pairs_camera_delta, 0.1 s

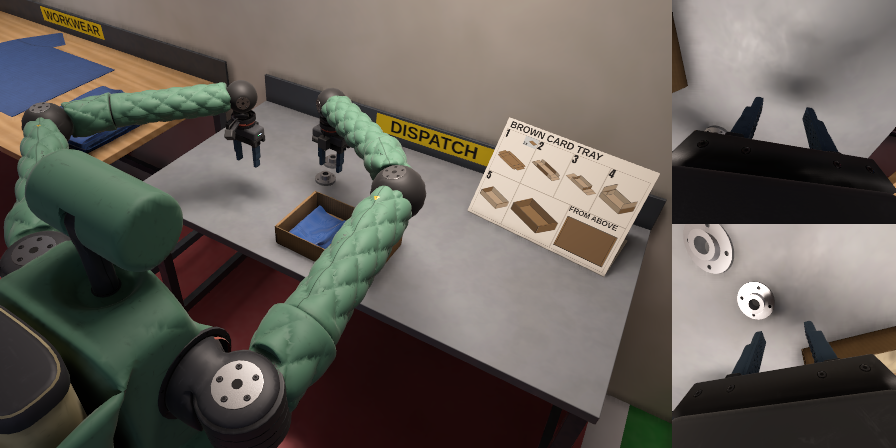R -16 -184 1672, -2 76 65, 79 41 -45, 55. L -266 -196 1635, -2 76 65, -83 -37 41, 57. Base. Camera 1054, 2 -76 -65

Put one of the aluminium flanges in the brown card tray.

R: position x=-9 y=-6 z=+29 rotation rx=+0.1 ry=+0.1 rz=+0.0 grip=+3 | L: position x=-7 y=-26 z=+34 rotation rx=+0.2 ry=-0.1 rz=+0.0 | base forward=+0 left=+0 turn_left=+0.0
